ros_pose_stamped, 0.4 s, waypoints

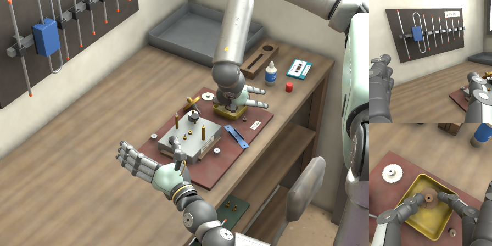R 423 -364 38, 3 -60 -80, -98 -18 10, 22, tips 0 -21 145, 23 98 133, 0 19 147, -23 102 129. L 577 72 224, 66 -74 14, -70 -67 -24, 126, tips 0 76 145, 23 -74 147, 0 -74 147, -23 -74 147. Base. Camera 278 1133 1249, 15 -74 -65, -98 -19 -1
right_pose: {position: {x: 0.4226, y: -0.3641, z: 0.0383}, orientation: {x: 0.738, y: -0.595, z: 0.212, w: 0.236}}
right_gripper: {position: 0.0222}
right_thumb: {thumb_x: 0.0000, thumb_y: -0.0205, thumb_z: 0.1448}
right_index: {index_x: 0.0230, index_y: 0.0978, index_z: 0.1334}
right_middle: {middle_x: 0.0000, middle_y: 0.0194, middle_z: 0.1465}
right_ring: {ring_x: -0.0230, ring_y: 0.1018, ring_z: 0.1293}
left_pose: {position: {x: 0.5768, y: 0.0716, z: 0.2244}, orientation: {x: 0.559, y: -0.339, z: 0.723, w: 0.221}}
left_gripper: {position: 0.1261}
left_thumb: {thumb_x: 0.0000, thumb_y: 0.0757, thumb_z: 0.1449}
left_index: {index_x: 0.0230, index_y: -0.0741, index_z: 0.1465}
left_middle: {middle_x: 0.0000, middle_y: -0.0741, middle_z: 0.1465}
left_ring: {ring_x: -0.0230, ring_y: -0.0741, ring_z: 0.1465}
base: {forward: 0.0000, left: 0.0000, turn_left: 0.000}

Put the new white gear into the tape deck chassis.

right_pose: {position: {x: 0.4263, y: -0.3659, z: 0.0599}, orientation: {x: 0.751, y: -0.589, z: 0.198, w: 0.225}}
right_gripper: {position: 0.0256}
right_thumb: {thumb_x: 0.0000, thumb_y: -0.0220, thumb_z: 0.1454}
right_index: {index_x: 0.0230, index_y: 0.1026, index_z: 0.1293}
right_middle: {middle_x: 0.0000, middle_y: 0.0213, middle_z: 0.1466}
right_ring: {ring_x: -0.0230, ring_y: 0.1016, ring_z: 0.1297}
left_pose: {position: {x: 0.5767, y: 0.0717, z: 0.2245}, orientation: {x: 0.559, y: -0.339, z: 0.723, w: 0.221}}
base: {forward: -0.0001, left: 0.0000, turn_left: 0.000}
